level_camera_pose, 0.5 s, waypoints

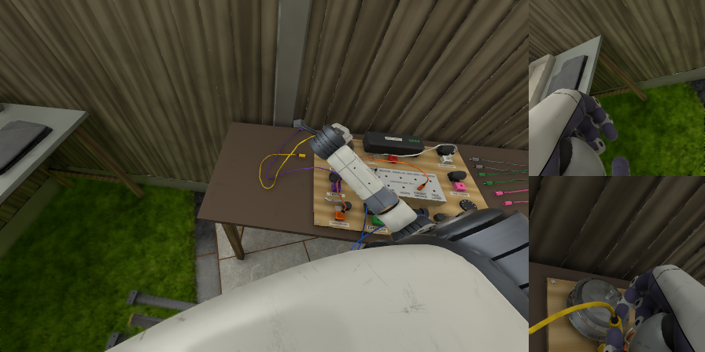R 236 541 519, 10 95 28, 62 -28 74, 1, tips 18 35 107, 19 58 109, 7 45 63, -10 43 56, -22 42 50. L -563 337 66, 0 100 0, 37 0 -93, 10, tips 17 -29 107, 18 -65 108, 6 -43 74, -10 -40 66, -21 -40 59. Base. Head -22 55. Camera 1474, 0 82 57, 100 0 0
R559635380510595528562472574001t500500500i500500500m500500500r500500500l500500500 L359584266500600500537500407010t500500500i500500500m500500500r500500500l500500500 B500500500 E500500

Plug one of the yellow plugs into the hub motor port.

R569640377488587548585484551000t501515491i502484491 Li499500500
